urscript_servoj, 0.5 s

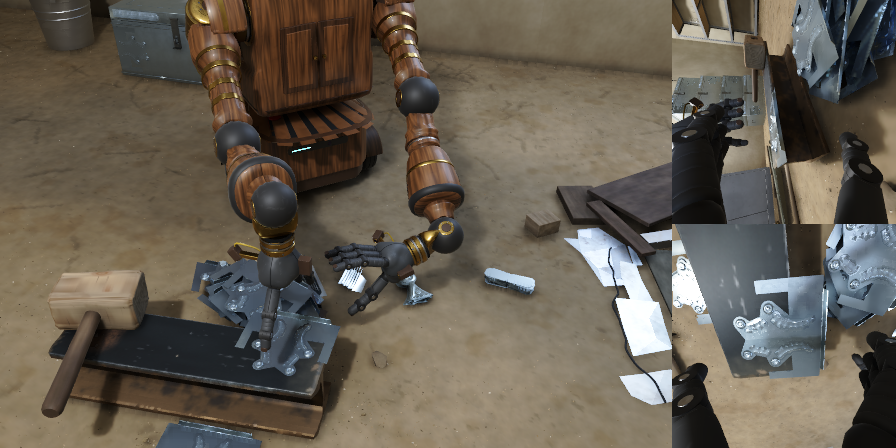R joints 58 8 46 4 -105 -146, 725 -326 202, 0 0 -100, -77 64 0, 126, tips 0 -93 133, 23 92 135, 0 92 135, -23 92 135. L joints 60 -15 2 74 -72 -114, 652 -166 149, -5 -96 -26, 2 26 -97, 126, tips 0 75 145, 23 -74 146, 0 -74 146, -23 -74 146. Torso joints 23. Camera 1569 -591 1004, -75 33 -57, 42 91 -2
servoj([1.0205, 0.1451, 0.8083, 0.0763, -1.8306, -2.5504]) # right
rq_move(0) # right
set_thumb([0.000, -0.093, 0.133]) # right
set_index([0.023, 0.092, 0.135]) # right
set_middle([0.000, 0.092, 0.135]) # right
set_ring([-0.023, 0.092, 0.135]) # right
servoj([1.0540, -0.2572, 0.0325, 1.2896, -1.2496, -1.9873]) # left
rq_move(0) # left
set_thumb([0.000, 0.075, 0.145]) # left
set_index([0.023, -0.074, 0.146]) # left
set_middle([0.000, -0.074, 0.146]) # left
set_ring([-0.023, -0.074, 0.146]) # left
set_torso([0.023])

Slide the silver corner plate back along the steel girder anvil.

servoj([0.9869, 0.1415, 0.7150, 0.0763, -1.7034, -2.5535]) # right
servoj([1.0533, -0.2582, 0.0335, 1.2891, -1.2497, -1.9869]) # left
set_index([0.023, -0.074, 0.147]) # left
